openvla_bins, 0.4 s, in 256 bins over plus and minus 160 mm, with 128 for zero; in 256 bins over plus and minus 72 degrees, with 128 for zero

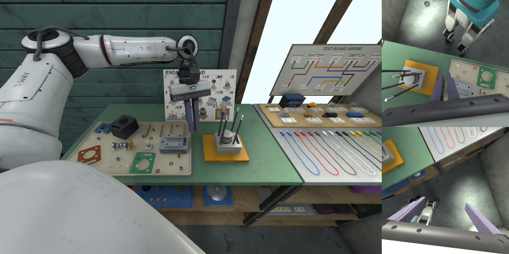R 438 138 157, 0 74 67, 83 37 -42, 128. L 11 6 478, 10 90 44, -93 24 -28, 10. Base. Head 34 42. Camera 506, 0 -74 -67

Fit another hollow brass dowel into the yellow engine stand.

128 128 128 128 128 128 255 182 77 128 128 111 112 0 128 128 128 128 128
